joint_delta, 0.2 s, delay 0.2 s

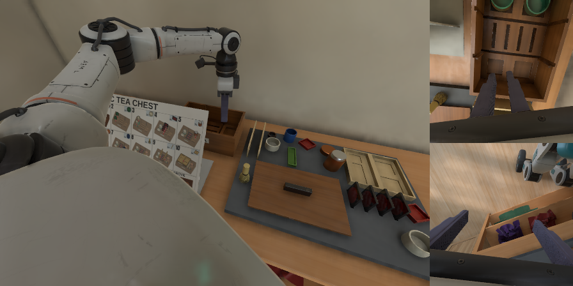R joints 13 99 25 131 -57 111 -131, 250 -351 302, 0 0 -100, 0 100 0, 128. L joints 106 60 -112 74 100 -85 -33, 515 456 143, 1 0 -100, 71 71 0, 21. Torso joints 359. Base. Head 49 44. Camera 124 62 533, 47 54 -69, 75 -66 0

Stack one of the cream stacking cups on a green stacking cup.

R501498499501499501501500 L472368514452525514580500 B500500500
